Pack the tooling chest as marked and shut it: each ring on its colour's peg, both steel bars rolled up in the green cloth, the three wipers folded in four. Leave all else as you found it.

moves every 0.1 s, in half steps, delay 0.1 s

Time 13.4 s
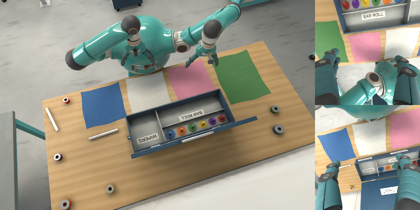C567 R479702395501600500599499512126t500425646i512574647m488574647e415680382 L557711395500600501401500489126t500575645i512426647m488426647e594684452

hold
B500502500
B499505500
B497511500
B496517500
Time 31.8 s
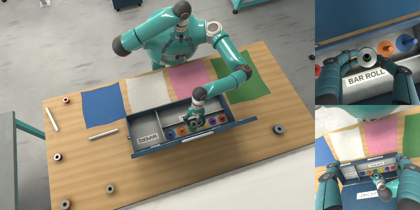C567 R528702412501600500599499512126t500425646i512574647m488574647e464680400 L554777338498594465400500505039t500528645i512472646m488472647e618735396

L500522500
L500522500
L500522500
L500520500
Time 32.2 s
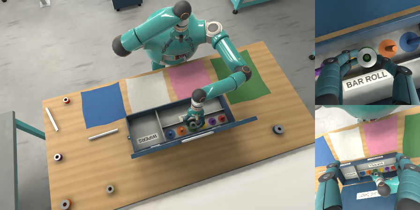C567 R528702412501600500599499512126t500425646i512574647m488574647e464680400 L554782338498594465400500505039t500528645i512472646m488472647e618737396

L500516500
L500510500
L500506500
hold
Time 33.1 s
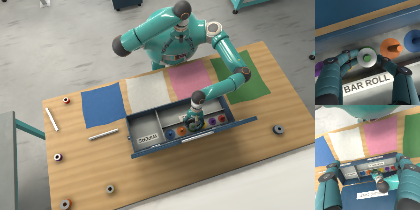C567 R528702412501600500599499512126t500425646i512574647m488574647e464680400 L554786338498594465400500505041t500529645i512472647m488471647e619739396

Lt500503500i500497500m500497500
Lt500503500i500496500m500496500
Lt500505500i500494500m500495500
hold
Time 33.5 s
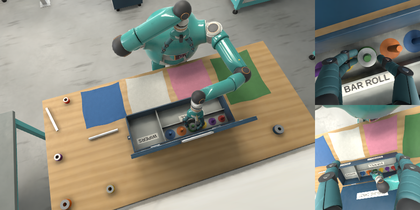C567 R528702412501600500599499512126t500425646i512574647m488574647e464680400 L554786338498594465400500505048t500533645i512468647m488468647e619739396

Li500497500
Lm500497500
Lm500497500
Lm500496500
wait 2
L503486501m500496499
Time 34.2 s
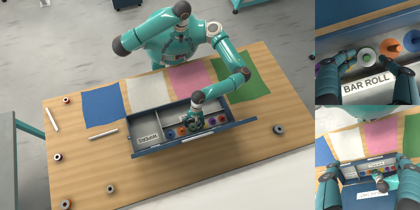C567 R528702412501600500599499512126t500425646i512574647m488574647e464680400 L554786338498594465400500505053t500536645i512465647m488467647e618739396

L503470501m500495499
L501452502
L502440506m500499500
L505436516m500502501
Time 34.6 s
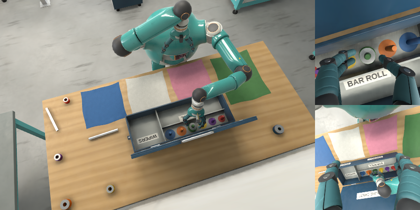C567 R529702412501600500599499512126t500425646i512574647m488574647e464680400 L554778338498594465400500505055t500536645i512465647m488462646e618736396

L510440527
L516444535
L518452538
L515460533
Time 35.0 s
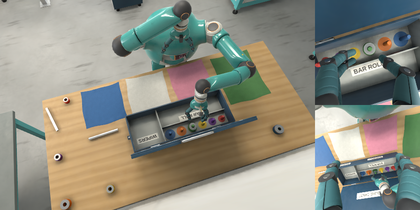C567 R529702412501600500599499512126t500425646i512574647m488574647e464680400 L557764346498594465400500505054t500536645i512465647m488464647e623728398

L510472522
L505486511
Le501488502
L500500500
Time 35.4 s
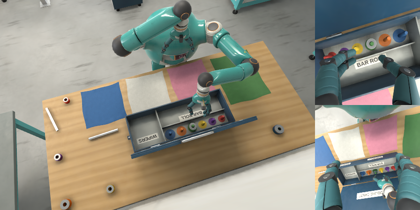C567 R528702412501600500599499512126t500425646i512574647m488574647e464680400 L558761349498594465400500505054t500536645i512465647m488465647e624726400

hold
L503500501t500504500i500496500m500497500
L516500506500496500500t500509500i500491500m500491500
L534496516500492500500t500509500i500491500
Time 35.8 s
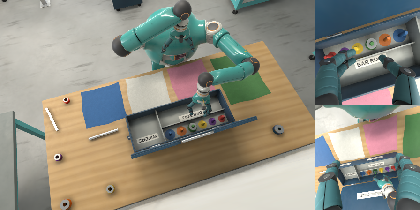C567 R528702412501600500599499512126t500425646i512574647m488574647e464680400 L559760349499594465400500505057t500537645i512464647m488464647e624725400

L555494526500488500500
L570492533500484500500
L576490536500482500500
L578492535500482500500
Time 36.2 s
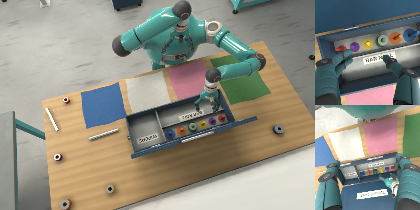C567 R529702412501600500599499512126t500425646i512574647m488574647e464680400 L574759356503594465400500493072t500545645i512456647m488456647e636724408

L576492536502482499500
L578492535502482499500
L579492532500482500500
L579492529500482500500
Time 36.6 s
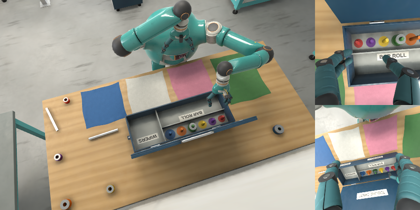C567 R528702412501600500599499512126t500425646i512574647m488574647e464680400 L591757364507594465402500480072t500545645i512456647m488456647e648723420

L581494525502482499500
L581496521503484501500
L583498517500486500500
L585498513500486500500
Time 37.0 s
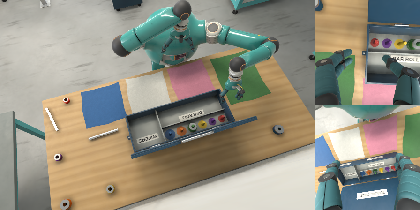C567 R528702412501600500599499512126t500425646i512574647m488574647e464680400 L606756368511594467405500469072t500545645i512456647m488456647e655722430

L586500511502486499500e526488562
L585502506502486499500
L586502503500486500500
L585504499500486500500
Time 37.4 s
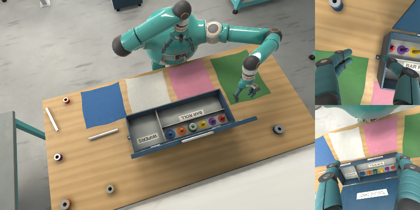C567 R528702412501600500599499512126t500425646i512574647m488574647e464680400 L625756370514594469409500460072t500545645i512456647m488456647e661720443

L586504496500486500500
L583508491499486498500
L581512481499488498500
L577514471500490500500
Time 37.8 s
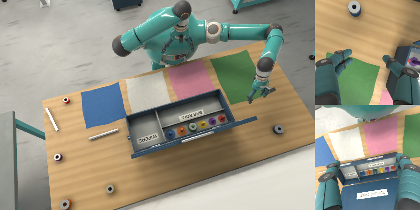C567 R528702412501600500599499512126t500425646i512574647m488574647e464680400 L643757369517594470413500450072t500545645i512456647m488456647e664720452

L572518460
L566522452
L559524444
L553526439
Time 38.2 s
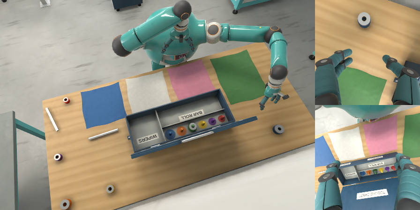C567 R529702412501600500599499512126t500425646i512574647m488574647e464680400 L659762360518594471415500448072t500545645i512456647m488456647e663722449

L549528437e485518448
L548528435e481518446
L548526435e477520439
L545528437e472518439
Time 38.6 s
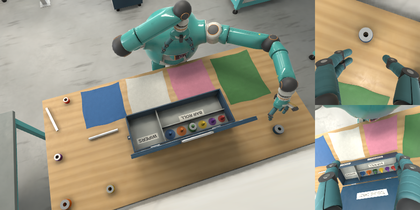C567 R528702412501600500599499512126t500425646i512574647m488574647e464680400 L671768345518594471415500448072t500545645i512456647m488456647e659728435

L535522448
L525514462499500498500
L513508480
hold
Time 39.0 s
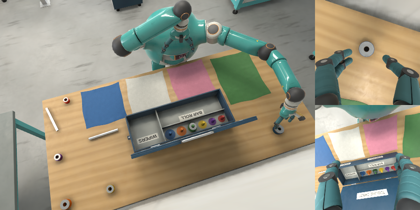C567 R528702412501600500599499512126t500425646i512574647m488574647e464680400 L677772336518594471415500448072t500545645i512456647m488456647e654730426

hold
hold
L506520494
L511540488
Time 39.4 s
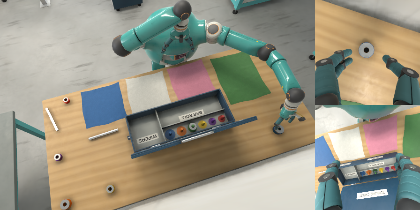C567 R528702412501600500599499512126t500425646i512574647m488574647e464680400 L678773336519594470415500447072t500545645i512456647m488456647e654731426

L511552488
L508552490
L506552494
L502548496500500500500
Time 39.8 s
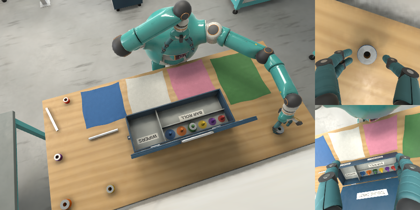C567 R528702412501600500599499512126t500425646i512574647m488574647e464680400 L680785334518594470415500447072t500545645i512456647m488456647e653736424

L501530497
hold
L500500500
hold
Lt500496500i500504500m500504500
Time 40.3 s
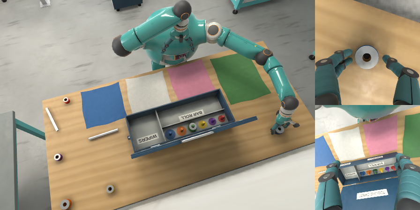C567 R528702412501600500599499512126t500425646i512574647m488574647e464680400 L680788333519594471415500447072t500545645i512456647m488456647e653737423

Lt500495500i500505500
Lt500495500m500505500
Lt500495500i500505500m500505500
Lt500495500i500505500m500505500
Lt500495500i500505500m500505500
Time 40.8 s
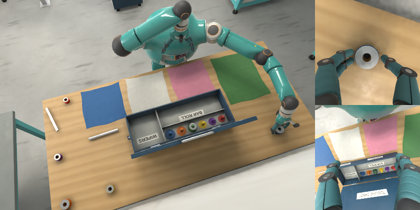C567 R528702412501600500599499512126t500425646i512574647m488574647e464680400 L680788333519594471415500447061t500539646i512462647m488461647e653737423

Lt500495500i500505500m500505500
Lt500495500i500505500m500505500
Lt500495500i500501500m500505500
Lt500499500m500506500
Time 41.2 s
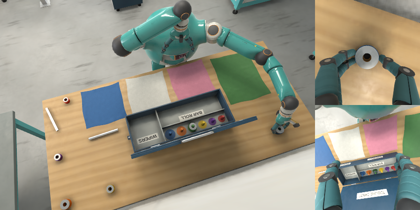C567 R529702412501600500599499512126t500425646i512574647m488574647e464680400 L680788333519594471415500447051t500534646i512466647m488467647e653737423

Lt500496499i500503499m500503499
Lt500490498i500509498m500508498
Lt500483496i500514497m500512497
Lt500483495m500513497
Lt500483495i500514497m500513497
hold
Lm500514497
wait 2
L500480500
L499460503
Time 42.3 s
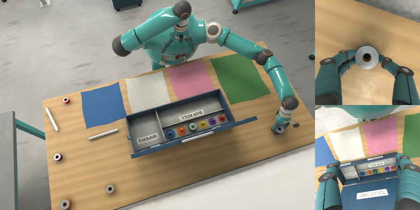C567 R529702412501600500599499512126t500425646i512574647m488574647e464680400 L680788333519594471415500447048t500532645i512467646m488468647e653737423

L495434511
L490420521
L480420535
L470432546
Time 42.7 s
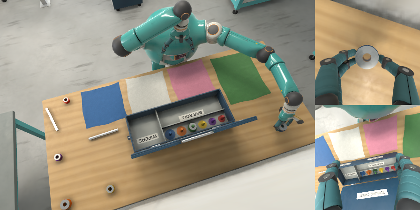C567 R529702412501600500599499512126t500425646i512574647m488574647e464680400 L679776336519594470415500447048t500532645i512467646m488468647e654732425

L460448555
L451462561
L446472567
L443476566
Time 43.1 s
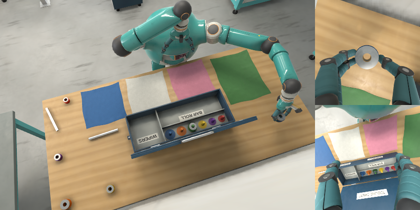C567 R529702412501600500599499512126t500425646i512574647m488574647e464680400 L669764349519594470415501447048t500532645i512467646m488468647e661725440

L442478565
L441480563
L436482559
L429484552
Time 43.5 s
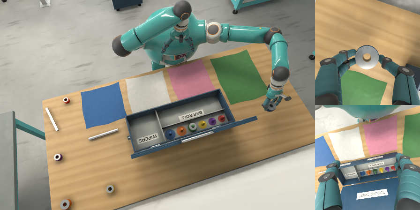C567 R529702412501600500599499512126t500425646i512574647m488574647e464680400 L656760362519594471415501447048t500532645i512467646m488468647e664721451

L422484542500506500500
L417486531500514500500
L414490518501520502500
L413492509501522502500
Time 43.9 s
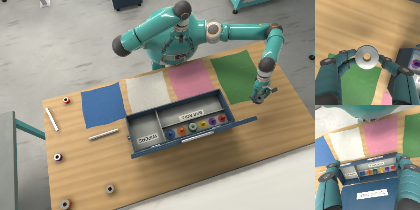C567 R529702412501600500599499512126t500425646i512574647m488574647e464680400 L639757371517594469412501453048t500532645i512467646m488468647e664720451

L412496501501522502500e490502463
L411496496500522500500e484498453
L410496494500522500500
L412496493500522500500
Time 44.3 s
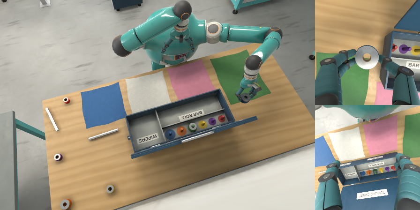C567 R529702412501600500599499512126t500425646i512574647m488574647e464680400 L620756370512594467405501468048t500532645i512467646m488468647e661720442

L412498493501522502500
L412498491501522502500
L411498489500522500500
L412498486498522501500
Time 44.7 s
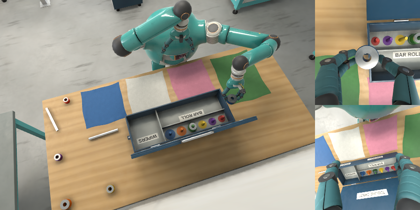C567 R529702412501600500599499512126t500425646i512574647m488574647e464680400 L601756369506594466401501484048t500532645i512467646m488468647e654722428

L412500483498522501500
L415504479500520500500e452498441
L415506477500518500500
L416506474500518500500
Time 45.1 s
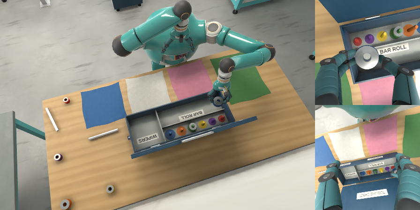C567 R529702412501600500599499512126t500425646i512574647m488574647e464680400 L582757364501594465400501500048t500532645i512467646m488468647e644723415

L418508470500518500500
L419508467498516501500
L419508467498516501500
L419510467500518500500
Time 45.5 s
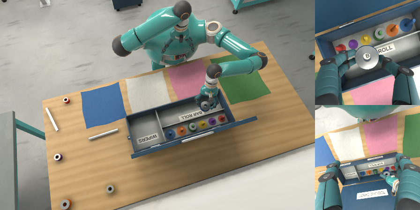C567 R529702412501600500599499512126t500425646i512574647m488574647e464680400 L564759357496594466401501513048t500532645i512467646m488468647e631725404

L420510466500518500500
L420510466498516501500
L420510466498516501500
L420510466500516500500
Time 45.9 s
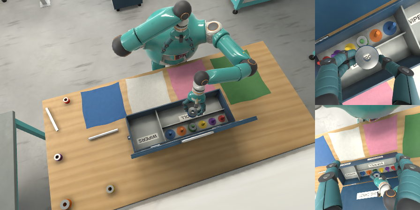C567 R529702412501600500599499512126t500425646i512574647m488574647e464680400 L547761350492594466403501525048t500532645i512467646m488468647e616726396

L420510466500516500500
L421508468498516501500
L437506474498514501500
L456504481498510501500
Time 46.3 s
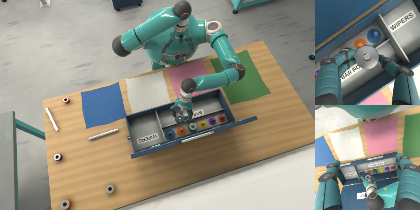C567 R528702412501600500599499512126t500425646i512574647m488574647e464680400 L529764342488594468407501537048t500532645i512467646m488468647e601727391

L477502491
hold
L500498500
hold
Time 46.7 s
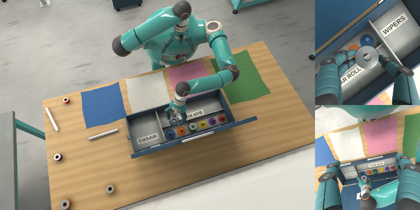C567 R529702412501600500599499512126t500425646i512574647m488574647e464680400 L525764340486594468408500539048t500532645i512467646m488468647e598727391

L499500498
L493508483
L487518466
L483524459
L483526459
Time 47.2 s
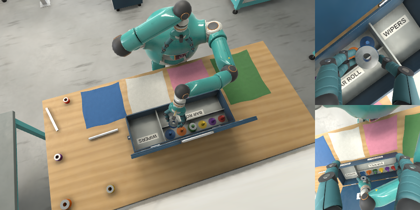C567 R529702412501600500599499512126t500425646i512574647m488574647e464680400 L523767335486594468408500539048t500532645i512467646m488468647e593729390

L486530464500500500500
L487532470
L493522483
hold
